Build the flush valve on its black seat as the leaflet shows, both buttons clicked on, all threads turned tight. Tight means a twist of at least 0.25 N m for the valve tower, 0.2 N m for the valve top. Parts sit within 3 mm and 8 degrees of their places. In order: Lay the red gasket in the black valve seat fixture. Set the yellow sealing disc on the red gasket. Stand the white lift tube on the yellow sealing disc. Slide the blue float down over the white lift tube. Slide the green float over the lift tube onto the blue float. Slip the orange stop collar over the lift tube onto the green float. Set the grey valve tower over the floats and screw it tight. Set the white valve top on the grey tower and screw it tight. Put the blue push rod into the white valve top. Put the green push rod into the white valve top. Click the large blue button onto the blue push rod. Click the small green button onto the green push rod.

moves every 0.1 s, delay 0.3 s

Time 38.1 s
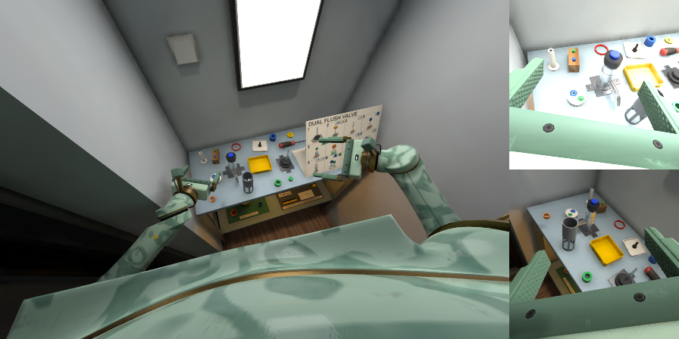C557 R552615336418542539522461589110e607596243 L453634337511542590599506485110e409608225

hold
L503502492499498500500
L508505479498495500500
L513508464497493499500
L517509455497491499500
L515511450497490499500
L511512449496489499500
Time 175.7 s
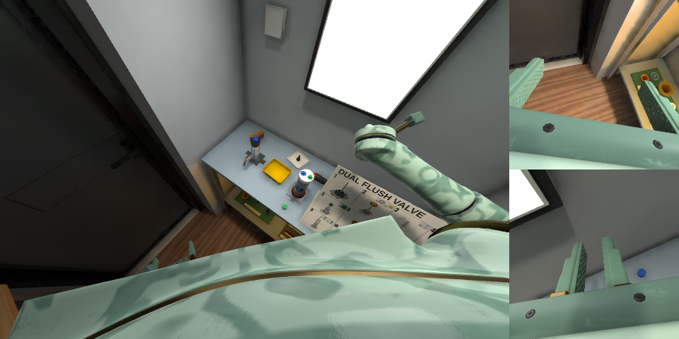C557 R606603343568552551560500420020e621578265 L429663272465562571590500544110e425594174

Re509467517
Re506472515
Re504477512
Re502480511
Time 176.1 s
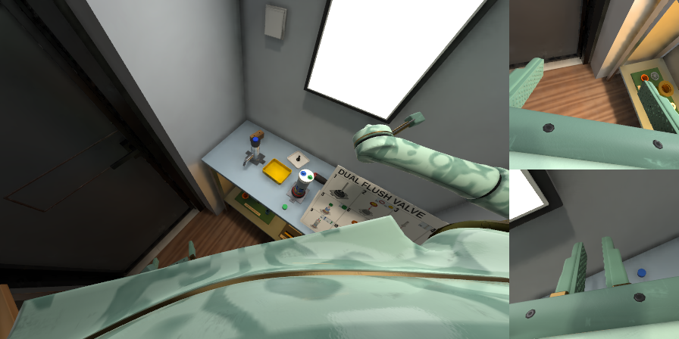C557 R606603343568552551560500420020e626563273 L429663272465562571590500544110e425594174

Re501482510
Re501483509
Re500486508
hold
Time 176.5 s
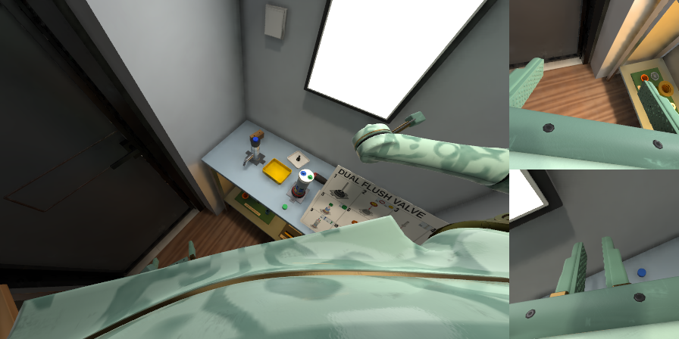C557 R606603343568552551560500420020e627554278 L429663272465562571590500544110e425594174

hold
hold
hold
R508511495498504503523
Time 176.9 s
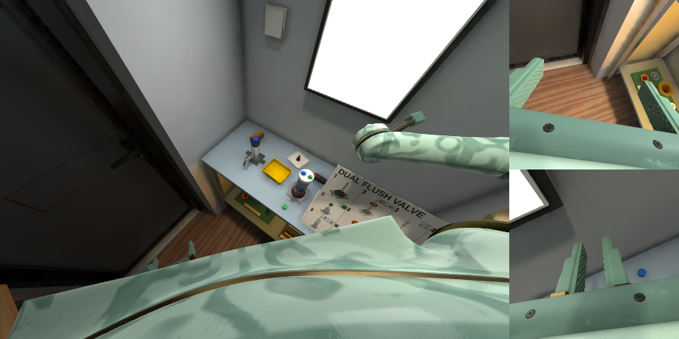C557 R606603343568552551560500420020e627551280 L429663272465562571590500544110e425594174

R516524490496508506500
R523533486495512509500
R526538485494514510500
R526540484494515511500
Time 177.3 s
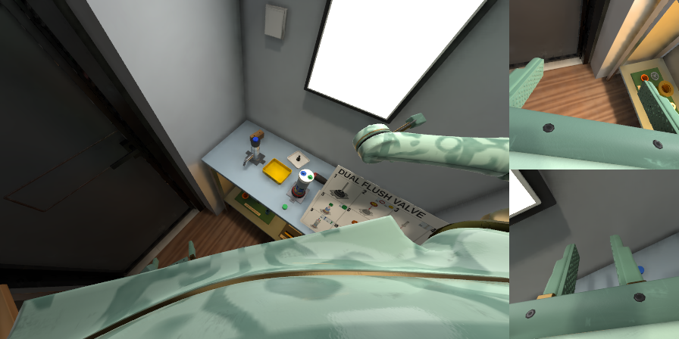C557 R609608341569556546556500417043e628550279 L429663272465562571590500544110e425594174

R525541485494515512500
R525541485495515513500
R524541486496515513500
R523542487496515513500
